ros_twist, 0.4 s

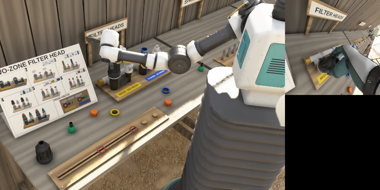R 565 -316 172, -1 0 -100, -12 -99 0, 46, tips 16 16 124, 25 77 126, 6 78 125, -10 42 56, -22 41 51. Base. Camera 347 858 987, 4 -76 -65, -99 -11 6

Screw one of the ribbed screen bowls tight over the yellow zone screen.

twist: {linear: {x: 0.002, y: -0.001, z: -0.001}, angular: {x: -0.01, y: -0.01, z: -0.94}}
gripper: {position: 0.031}
thumb: {thumb_x: 0.000, thumb_y: 0.000, thumb_z: 0.000}
index: {index_x: 0.000, index_y: 0.000, index_z: 0.000}
middle: {middle_x: 0.000, middle_y: 0.000, middle_z: 0.000}
ring: {ring_x: 0.000, ring_y: 0.000, ring_z: 0.000}
little: {little_x: 0.000, little_y: 0.000, little_z: 0.000}
cmd_vel: {linear: {x: 0.000, y: 0.000}, angular: {z: 0.000}}
